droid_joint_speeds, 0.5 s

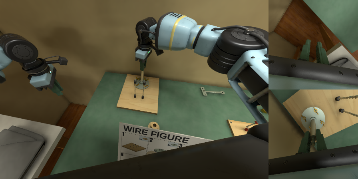R joints 123 17 -100 58 -82 85 -12, 649 -144 150, 0 0 -100, -79 62 0, 16. L joints 124 49 -95 97 93 -88 -33, 538 281 162, -1 0 -100, -99 -17 1, 17. Torso joints 368. Base. Head -10 52. Camera 202 -13 531, 61 -11 -79, -17 -98 0

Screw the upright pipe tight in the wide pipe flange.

[0.01, 0.01, -0.01, 0.03, 0.00, -0.02, 0.69, 1.00, 0.00, 0.00, 0.00, 0.00, 0.00, 0.00, 0.00, 0.85, 0.000, 0.000, 0.000, 0.000, 0.00, 0.00]
